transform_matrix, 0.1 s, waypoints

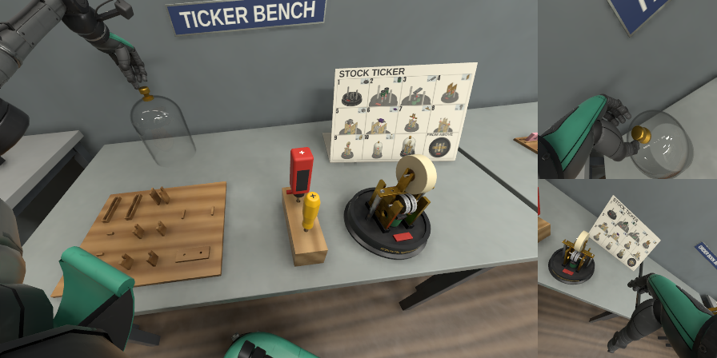R 417 -360 1098, 0 -1 -100, 94 35 0, 96, tips 15 -12 123, 21 106 124, 4 106 125, -13 107 122, -28 104 102. L 564 667 1081, 0 0 -100, -86 -51 0, 42, tips 15 -18 124, 21 -76 125, 4 -75 125, -13 -76 122, -28 -78 109. Base. Head 24 38. Camera 140 35 1282, 62 32 -71, 40 -92 -6
right matrix: -0.347 0.938 0.000 0.417 0.938 0.347 -0.006 -0.360 -0.006 -0.002 -1.000 1.098; gripper: 0.096; thumb: 0.015 -0.012 0.123; index: 0.021 0.106 0.124; middle: 0.004 0.106 0.125; ring: -0.013 0.107 0.122; little: -0.028 0.104 0.102
left matrix: 0.506 -0.863 0.000 0.564 -0.863 -0.506 -0.004 0.667 0.003 0.002 -1.000 1.081; gripper: 0.042; thumb: 0.015 -0.018 0.124; index: 0.021 -0.076 0.125; middle: 0.004 -0.075 0.125; ring: -0.013 -0.076 0.122; little: -0.028 -0.078 0.109
base: 0.000 0.000 0.000
head: 0.413 0.668

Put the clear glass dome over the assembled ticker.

right matrix: -0.346 0.938 0.002 0.416 0.938 0.346 -0.002 -0.360 -0.003 0.001 -1.000 1.097
left matrix: 0.501 -0.866 0.001 0.563 -0.866 -0.501 -0.002 0.662 0.002 0.000 -1.000 1.073; ring: -0.013 -0.077 0.122; little: -0.028 -0.077 0.109
base: 0.000 0.001 0.000
head: 0.398 0.669
